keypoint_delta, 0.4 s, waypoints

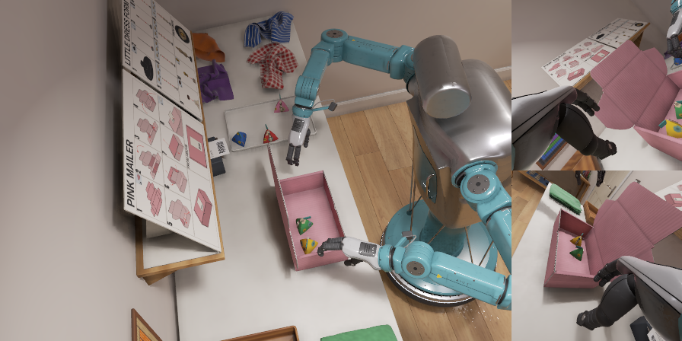R -13 1304 1006, -1 100 -1, -47 -1 -88, 66, tips 15 6 124, 22 87 126, 4 87 125. L 63 1220 590, -55 82 16, 79 57 -23, 66, tips 15 -7 125, 21 -87 126, 4 -87 125. Base. Camera 2213, -10 80 59, 99 12 0

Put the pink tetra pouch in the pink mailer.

R419510600519499494485501506t500499500i500500500m500499500 L501499500503504498496499500t500499500i500500500m500500500 B500500500
